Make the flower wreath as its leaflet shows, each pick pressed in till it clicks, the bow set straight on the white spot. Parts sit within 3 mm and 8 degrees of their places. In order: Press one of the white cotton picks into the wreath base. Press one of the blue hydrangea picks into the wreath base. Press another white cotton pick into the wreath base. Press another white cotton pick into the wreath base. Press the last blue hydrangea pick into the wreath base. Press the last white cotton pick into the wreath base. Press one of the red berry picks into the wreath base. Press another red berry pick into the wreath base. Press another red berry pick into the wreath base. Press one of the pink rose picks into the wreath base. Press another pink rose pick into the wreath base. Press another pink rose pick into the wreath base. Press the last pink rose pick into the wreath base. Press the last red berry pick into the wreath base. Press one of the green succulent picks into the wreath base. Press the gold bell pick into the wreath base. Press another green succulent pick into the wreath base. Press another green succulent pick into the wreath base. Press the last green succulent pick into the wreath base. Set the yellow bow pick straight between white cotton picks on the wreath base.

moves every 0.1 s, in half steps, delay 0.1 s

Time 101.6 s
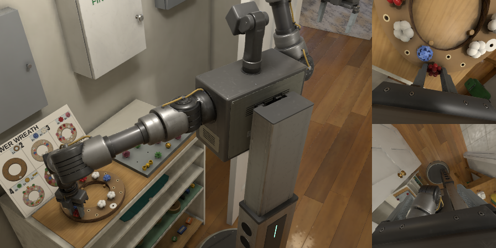C538 R631636563490599496560503420110e571585571 L385785474500600500596500471033e413678435

hold
hold
hold
hold
L500492500
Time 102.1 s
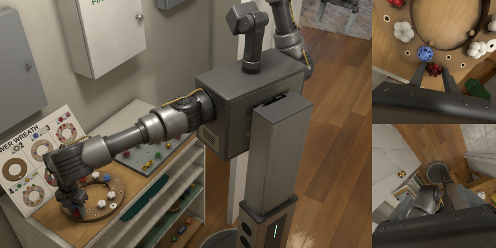C538 R631636563490599496561503420110e571585571 L384785474500600500596500471043e413678435

L502474500
L507456508
L518444522
L533446546
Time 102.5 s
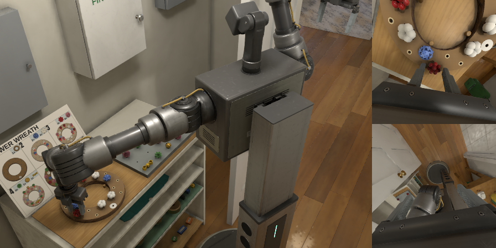C538 R631636563490599496561503420110e571585571 L385781475500600500596500471043e414677433

L548462571
L561480590
L565492598
L567496598
